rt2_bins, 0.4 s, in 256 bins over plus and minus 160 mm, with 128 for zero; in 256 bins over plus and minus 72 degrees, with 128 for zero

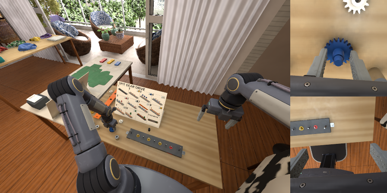R 412 -169 1159, 0 0 -100, 0 -100 0, 110. L 367 427 806, 0 0 -100, -10 -99 0, 40. Base. Camera 49 29 1598, 66 25 -71, 35 -94 0

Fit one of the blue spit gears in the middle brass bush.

0 128 128 128 128 128 128 0 128 128 128 128 128 128 255 128 128 128
